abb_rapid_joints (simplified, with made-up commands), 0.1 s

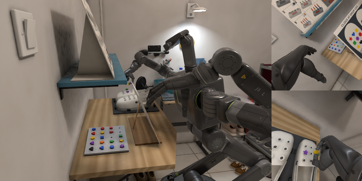R joints 115 103 -70 131 81 -93 47, 358 -447 140, -5 -2 -100, 92 -38 -4, 6, tips 18 31 107, 19 60 108, 6 44 66, -10 42 59, -21 40 54. L joints 96 104 -34 120 122 -76 -2, 353 362 279, 24 -14 -96, -83 48 -28, 96, tips 15 12 123, 21 -106 124, 4 -106 125, -13 -107 122, -28 -104 102. Torso joints 131. Base. Camera 569 913 514, -19 -94 -29, -98 20 -1
T_ROB_R: MoveAbsJ [115.4,103.0,-70.3,131.3,80.6,-93.3,46.6], v10, fine, tool0;
T_ROB_R: g_MoveTo 6.1;
T_ROB_R: Set_thumb [17.7,30.6,107.0];
T_ROB_R: Set_index [18.9,59.8,108.4];
T_ROB_R: Set_middle [6.4,43.6,66.3];
T_ROB_R: Set_ring [-10.1,42.0,59.1];
T_ROB_R: Set_little [-21.4,40.5,53.6];
T_ROB_L: MoveAbsJ [96.3,103.7,-34.1,119.6,122.1,-76.0,-1.6], v10, fine, tool0;
T_ROB_L: g_MoveTo 96.0;
T_ROB_L: Set_thumb [15.0,12.0,123.1];
T_ROB_L: Set_index [21.1,-105.7,124.2];
T_ROB_L: Set_middle [4.0,-106.2,125.3];
T_ROB_L: Set_ring [-12.6,-106.9,121.5];
T_ROB_L: Set_little [-28.2,-104.4,102.2];
Set_torso [131.1];
Set_base [0.0,0.0,0.0];

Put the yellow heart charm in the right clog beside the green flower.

T_ROB_R: MoveAbsJ [117.6,105.3,-72.7,132.9,76.7,-96.1,53.7], v150, fine, tool0;
T_ROB_R: g_MoveTo 3.2;
T_ROB_R: Set_thumb [17.6,31.8,106.1];
T_ROB_R: Set_index [19.5,55.3,106.3];
T_ROB_R: Set_middle [6.4,43.6,66.8];
T_ROB_R: Set_ring [-10.5,41.5,59.6];
T_ROB_R: Set_little [-20.9,40.5,53.6];
T_ROB_L: MoveAbsJ [96.2,103.8,-34.4,119.7,122.1,-75.7,-1.8], v20, fine, tool0;
Set_torso [132.1];
